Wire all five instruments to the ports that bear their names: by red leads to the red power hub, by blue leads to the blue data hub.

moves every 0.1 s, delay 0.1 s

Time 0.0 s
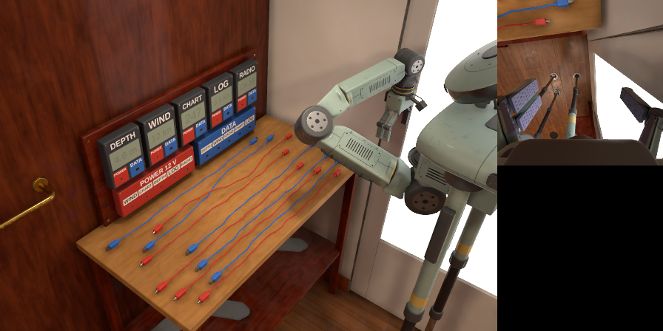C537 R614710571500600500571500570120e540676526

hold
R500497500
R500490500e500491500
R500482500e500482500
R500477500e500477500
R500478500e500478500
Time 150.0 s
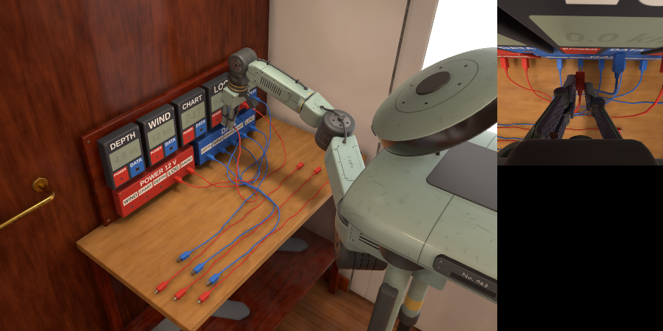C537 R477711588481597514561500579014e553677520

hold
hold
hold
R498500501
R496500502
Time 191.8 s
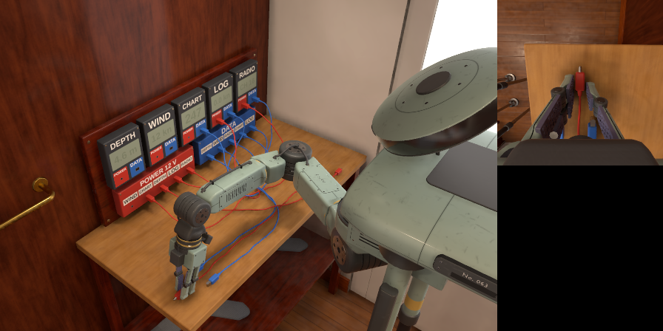C537 R451752445485597481422500562016e527700517

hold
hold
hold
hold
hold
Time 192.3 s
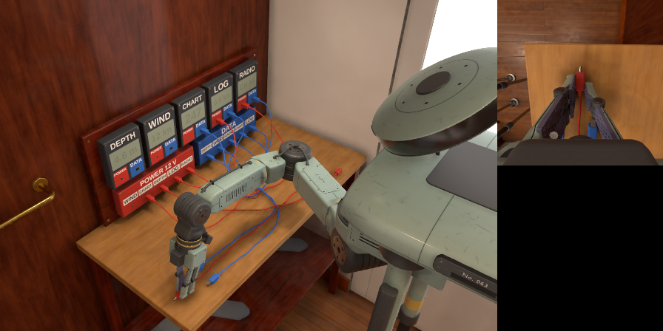C537 R451752445485597481422500562014e527700517

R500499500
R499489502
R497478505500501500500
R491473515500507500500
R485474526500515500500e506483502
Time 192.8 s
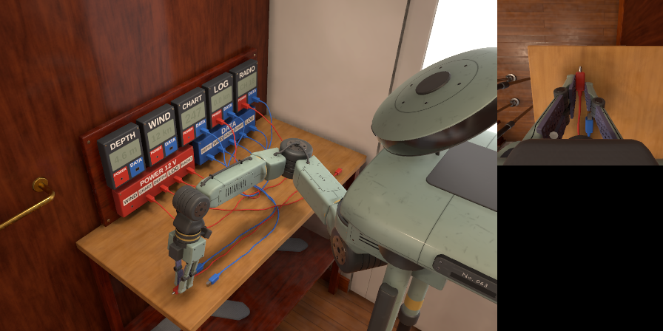C537 R450744447484597482424500565014e528697517

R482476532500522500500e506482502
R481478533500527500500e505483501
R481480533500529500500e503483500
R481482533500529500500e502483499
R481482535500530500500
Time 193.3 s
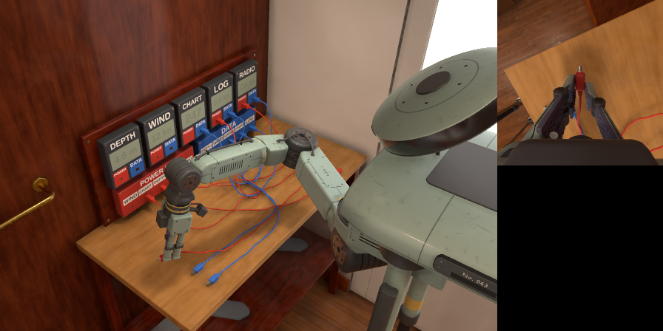C537 R440733465478597490462501593015e530688517

R480484535501530500500
R480489535501529500500
R479495536501529500500e494489496
R480503536501528501500e493492496
R480509536501529501500e491496496
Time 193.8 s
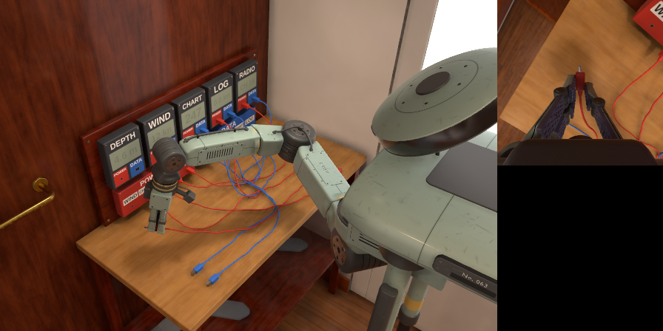C537 R429728484477597503516500599014e526682515

R481516534500529501500e487502495
R482520533500528500500e486505495
R483522532501524500500e486507495
R483520530501518500500e487508495
R484517527500511501500e489509496
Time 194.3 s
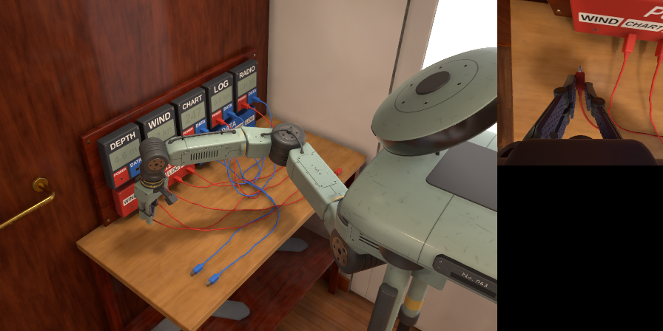C537 R419738502481597514558500581014e519684512

R485512522
R487507516
R490503510
R494500505501500500500
hold
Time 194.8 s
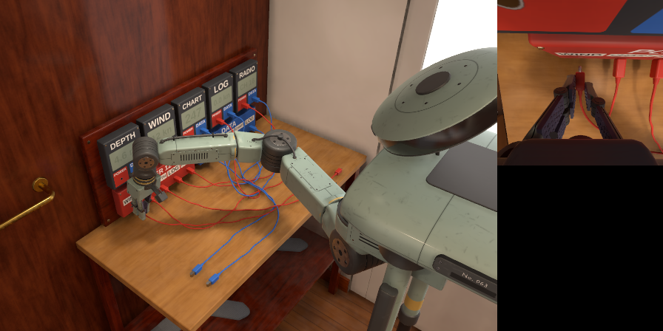C537 R413741509481597514561500579014e515687510

hold
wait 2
R499501501
R497501502
R496501503
R496500503
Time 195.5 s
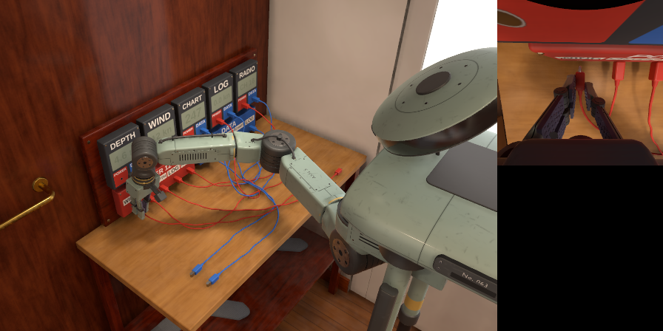C537 R412742510481597515561500579014e514687510

R496499503
R496499503
R496500503
R496500503
R495500503
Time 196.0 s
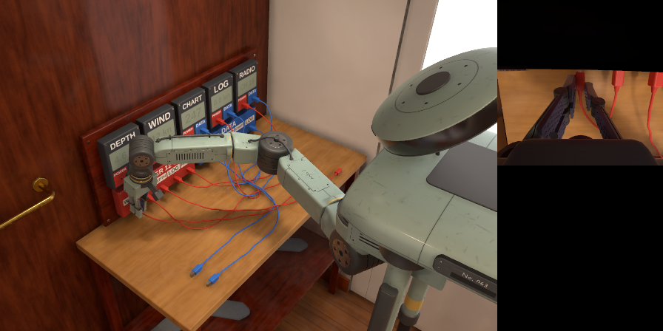C537 R411742511481597514561500579014e512688509

R494500504
R494500505
R493500505
R492500506
R491501507
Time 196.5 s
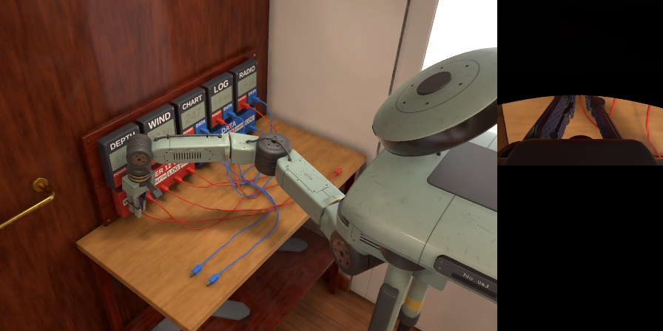C537 R410741512483598514561500579014e510688507

R500501500500500500500
R502501498501500501500
hold
hold
R501500499
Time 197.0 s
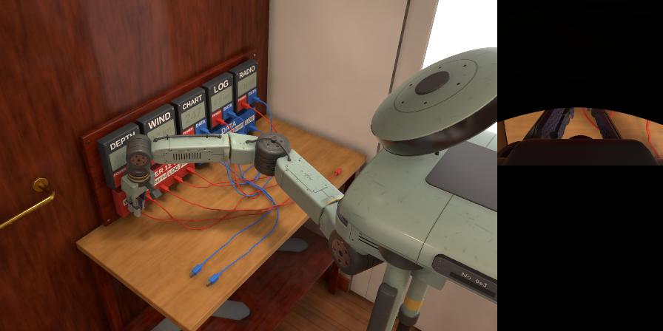C537 R409742512482597515562500579014e511688508

hold
R500500500500500500500
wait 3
R500500500500500500510
R500500500500500500506
hold
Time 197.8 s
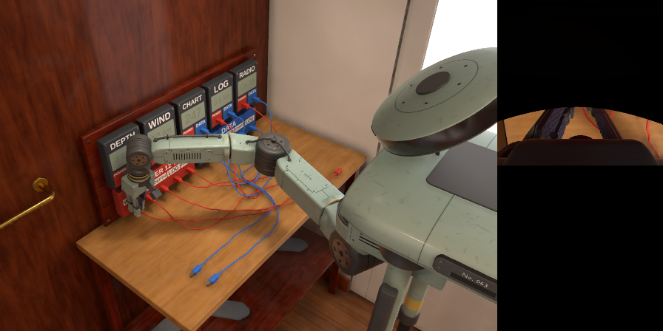C537 R409741512482597515562500579018e511688508

R500500500
hold
R503491498
R506481495
R515475489500498501500
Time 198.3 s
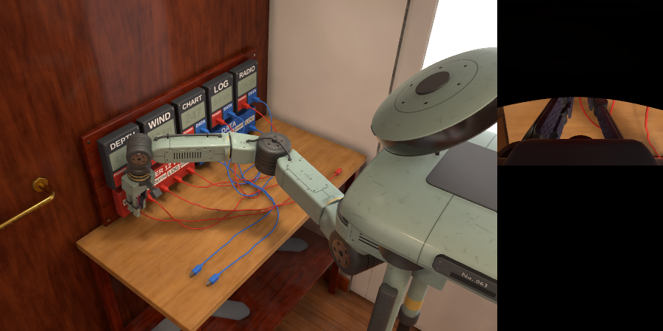C537 R410738511481597515562500579020e512686508

R524476482500497500500
R534481481500490500500e532489515
R541487484499480500500e541493518
R544494490499473499500e544501518
R543499494499471499500e544507516
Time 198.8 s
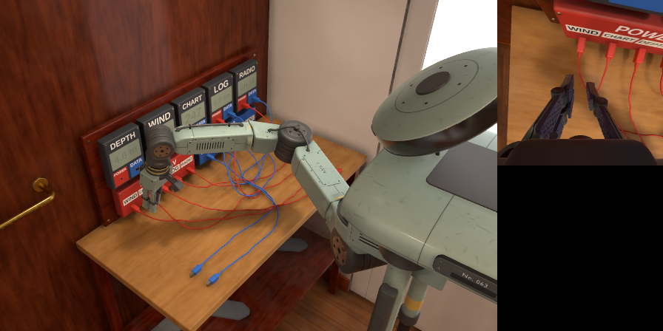C537 R429729503477597510539500592020e530683516

R542501496499471499500
R543502498499471499500
R544502498500470500500
R544503498500470500500e542513506
R545503498499470499500e541512504
